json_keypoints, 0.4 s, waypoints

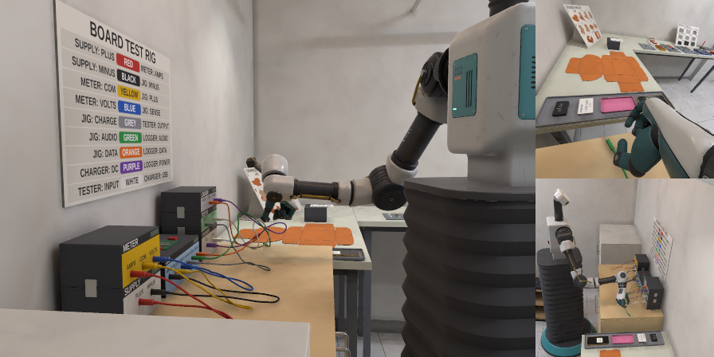R 378 -587 949, 32 -29 -90, -69 -73 -1, 12, tips 17 28 107, 17 66 108, 7 44 74, -10 41 66, -21 39 59. Base. Camera 501 801 1198, -8 -99 -8, -100 8 -1
{"arm": {"points": [339.7, -551.7, 1057.5, 388.8, -575.3, 949.5, 367.1, -598.3, 949.3], "thumb": [17.3, 28.1, 106.7], "index": [17.4, 66.0, 107.9], "middle": [6.6, 43.6, 74.4], "ring": [-10.2, 40.5, 65.8], "little": [-21.2, 38.9, 59.4]}, "base": [0.0, 0.0, 0.000]}

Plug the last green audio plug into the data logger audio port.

{"arm": {"points": [356.3, -554.4, 1017.9, 396.3, -573.2, 905.2, 373.0, -594.9, 905.1], "thumb": [17.2, 27.8, 107.5], "middle": [6.6, 43.6, 74.1], "ring": [-10.2, 40.5, 65.0], "little": [-21.6, 39.0, 59.5]}, "base": [-0.1, 0.0, 0.000]}
